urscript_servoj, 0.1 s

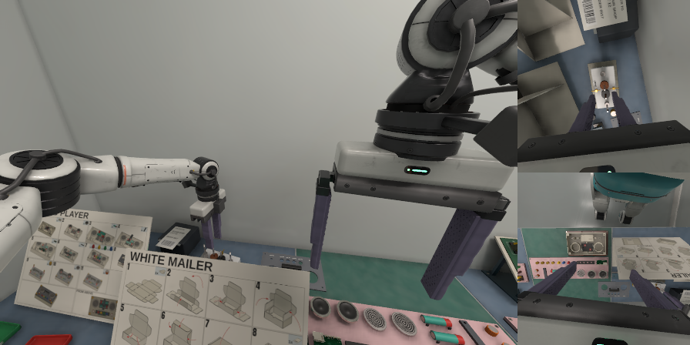R joints 129 24 -93 98 -53 97 -104, 367 -63 1179, 0 0 -100, 0 100 0, 128. L joints 107 39 -122 69 -69 76 114, 568 316 947, 0 -1 -100, 100 -1 0, 39. Torso joints 383. Base. Camera 158 28 1389, 88 28 -38, 30 -95 0
servoj([2.2475, 0.4127, -1.6304, 1.7122, -0.9257, 1.6885, -1.8186]) # right
rq_move(0) # right
servoj([1.8676, 0.6724, -2.1230, 1.2059, -1.2067, 1.3276, 1.9812]) # left
rq_move(176) # left
set_torso([0.383])
set_base([0.000, 0.000, 0.0000])

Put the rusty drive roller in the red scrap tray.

servoj([1.8487, 0.6799, -2.1276, 1.1844, -1.2219, 1.3135, 1.9484]) # left
set_base([0.000, 0.000, 0.0004])
